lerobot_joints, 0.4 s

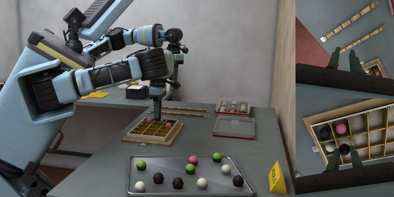R joints 137 9 -101 94 -74 81 106, 468 22 66, 0 0 -100, -41 -91 0, 27. L joints 151 40 -113 76 -67 93 53, 590 305 172, 0 0 -100, 35 -94 0, 25. Torso joints 345. Base. Camera 221 -1430 458, 14 97 -22, 99 -14 1
{"right_j1.pos": 137.3, "right_j2.pos": 9.1, "right_j3.pos": -100.8, "right_j4.pos": 93.6, "right_j5.pos": -74.5, "right_j6.pos": 81.2, "right_j7.pos": 105.7, "right_grip.pos": 24, "left_j1.pos": 151.4, "left_j2.pos": 39.9, "left_j3.pos": -113.2, "left_j4.pos": 76.1, "left_j5.pos": -67.2, "left_j6.pos": 92.9, "left_j7.pos": 52.8, "left_grip.pos": 23, "t1.pos": 345.4, "forward.pos": 0.0, "left.pos": 0.0, "turn_left.pos": 0.0}

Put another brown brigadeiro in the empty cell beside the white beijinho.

{"right_j1.pos": 135.5, "right_j2.pos": 9.1, "right_j3.pos": -102.2, "right_j4.pos": 94.5, "right_j5.pos": -76.4, "right_j6.pos": 79.4, "right_j7.pos": 106.5, "right_grip.pos": 23, "left_j1.pos": 151.4, "left_j2.pos": 39.9, "left_j3.pos": -113.2, "left_j4.pos": 76.2, "left_j5.pos": -67.2, "left_j6.pos": 92.9, "left_j7.pos": 52.8, "left_grip.pos": 23, "t1.pos": 345.4, "forward.pos": 0.0, "left.pos": 0.0, "turn_left.pos": 0.0}
